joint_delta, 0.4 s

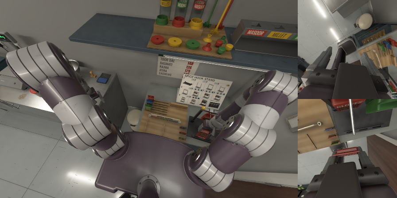R joints 26 41 15 127 -2 -2 -20, 307 -308 233, -2 1 -100, -8 -100 -1, 62. L joints 50 1 33 112 0 34 -1, 254 421 392, 0 1 -100, 76 -65 0, 94. Torso joints 975. Base. Camera 9 16 987, 52 13 -85, 24 -97 0

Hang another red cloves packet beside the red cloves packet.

R615476592554333189532496 L499499500501499499502500 B500500500
